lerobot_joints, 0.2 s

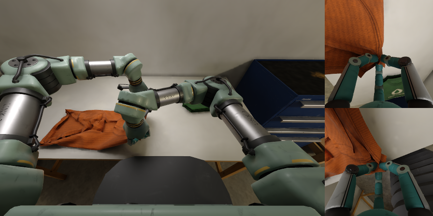R joints 83 -1 -86 116 -141 116 46, 337 109 935, 11 10 -99, -85 -51 -14, 6, tips 0 -12 144, 8 4 142, -10 5 143. L joints 97 28 -103 93 -117 88 69, 565 118 936, 16 -5 -99, 86 50 11, 3, tips 0 10 144, 8 -4 143, -8 -4 143. Torso joints 356. Base. Head 0 48. Camera 106 2 1388, 67 0 -75, 0 -100 0
{"right_j1.pos": 83.1, "right_j2.pos": -1.4, "right_j3.pos": -85.6, "right_j4.pos": 115.6, "right_j5.pos": -141.4, "right_j6.pos": 116.0, "right_j7.pos": 46.0, "right_grip.pos": 4, "right_thumb_x.pos": 0.0, "right_thumb_y.pos": -12.4, "right_thumb_z.pos": 144.3, "right_index_x.pos": 8.0, "right_index_y.pos": 3.6, "right_index_z.pos": 142.3, "right_middle_x.pos": -9.9, "right_middle_y.pos": 5.1, "right_middle_z.pos": 142.8, "left_j1.pos": 97.1, "left_j2.pos": 27.8, "left_j3.pos": -102.7, "left_j4.pos": 93.0, "left_j5.pos": -117.3, "left_j6.pos": 88.0, "left_j7.pos": 69.3, "left_grip.pos": 2, "left_thumb_x.pos": 0.0, "left_thumb_y.pos": 10.3, "left_thumb_z.pos": 143.5, "left_index_x.pos": 8.2, "left_index_y.pos": -4.4, "left_index_z.pos": 143.1, "left_middle_x.pos": -7.6, "left_middle_y.pos": -3.9, "left_middle_z.pos": 142.8, "t1.pos": 355.6, "forward.pos": 0.0, "left.pos": 0.0, "turn_left.pos": 0.0, "pan.pos": 0.0, "tilt.pos": 47.9}

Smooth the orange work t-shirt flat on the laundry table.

{"right_j1.pos": 86.6, "right_j2.pos": -1.2, "right_j3.pos": -81.6, "right_j4.pos": 117.1, "right_j5.pos": -139.6, "right_j6.pos": 118.3, "right_j7.pos": 45.3, "right_grip.pos": 4, "right_thumb_x.pos": 0.0, "right_thumb_y.pos": 4.6, "right_thumb_z.pos": 133.7, "right_index_x.pos": -12.0, "right_index_y.pos": -6.6, "right_index_z.pos": 127.7, "right_middle_x.pos": 11.5, "right_middle_y.pos": -6.1, "right_middle_z.pos": 127.8, "left_j1.pos": 100.6, "left_j2.pos": 29.0, "left_j3.pos": -101.2, "left_j4.pos": 94.7, "left_j5.pos": -116.2, "left_j6.pos": 89.5, "left_j7.pos": 68.5, "left_grip.pos": 6, "left_thumb_x.pos": 0.0, "left_thumb_y.pos": -6.7, "left_thumb_z.pos": 133.5, "left_index_x.pos": -12.8, "left_index_y.pos": 7.4, "left_index_z.pos": 127.0, "left_middle_x.pos": 13.2, "left_middle_y.pos": 8.0, "left_middle_z.pos": 126.7, "t1.pos": 357.5, "forward.pos": 0.0, "left.pos": -0.1, "turn_left.pos": 0.0, "pan.pos": 0.0, "tilt.pos": 47.9}
